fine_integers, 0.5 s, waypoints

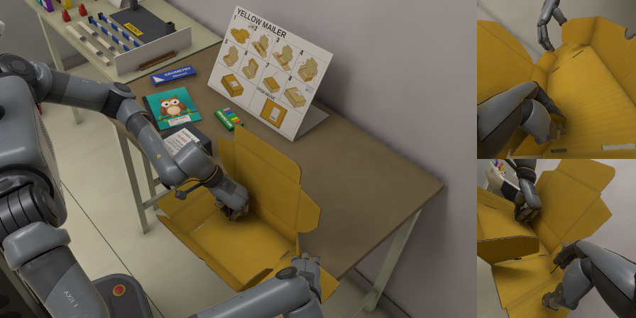R 570 -395 863, 18 25 -95, 55 78 31, 62, tips 17 8 123, 27 86 125, 6 86 124, -16 87 121. L 517 -139 839, 11 10 -99, -67 74 0, 0, tips 15 -28 123, 23 -45 123, 6 -42 121, -14 -43 56. Base. Camera 231 -826 1833, 28 64 -72, 92 -40 0
57004,-39455,86327,9084,28744,4491,6181,1663,789,12350,2713,8597,12477,560,8644,12434,-1615,8668,12102,51681,-13872,83883,-10881,28019,795,0,1509,-2773,12325,2330,-4495,12298,560,-4208,12140,-1358,-4299,5595,0,0,0

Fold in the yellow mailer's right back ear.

57306,-39551,86033,9095,28785,4488,6233,1672,753,12350,2696,8620,12476,560,8651,12485,-1623,8650,12101,51996,-13937,83711,-10915,28052,837,28,1727,-4131,12045,2328,-3975,12079,560,-4193,12137,-1347,-4296,5603,2,0,-2
